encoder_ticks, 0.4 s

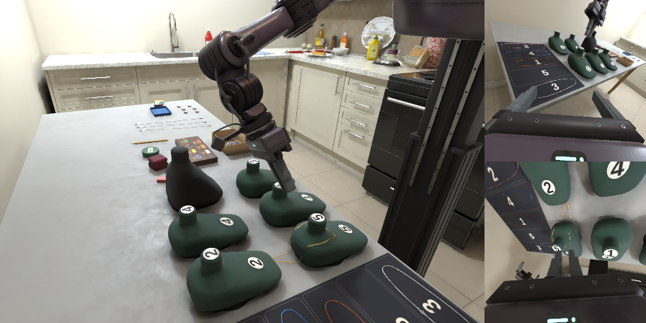R joints 61 7 -66 34 -83 -1 -59, 516 -21 937, -29 43 -85, -26 -89 -37, 13. L joints -37 65 -28 86 11 46 -133, 300 322 880, 62 -70 -35, -68 -71 21, 110. Torso joints 893. Camera 873 353 1247, -49 -75 -45, -84 54 2
2744,2133,1294,2439,1103,2040,1373,13,1629,2784,1735,3030,2174,2568,534,110,893

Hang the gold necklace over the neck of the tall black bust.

2747,2143,1294,2462,1097,2042,1388,13,1609,2799,1748,3050,2187,2560,546,110,849
